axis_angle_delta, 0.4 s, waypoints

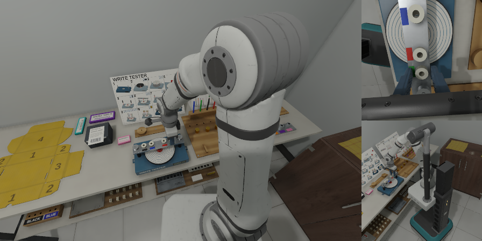R 402 196 975, 0 0 -100, 96 27 0, 35. Base. Camera 3 150 1544, 68 0 -74, 0 -100 0

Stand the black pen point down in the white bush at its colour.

position: 3.6 -2.8 2.8; rotation: -0.88 0.28 0.38 0.4; gripper: 2.6
base: 0.0 0.0 0.0
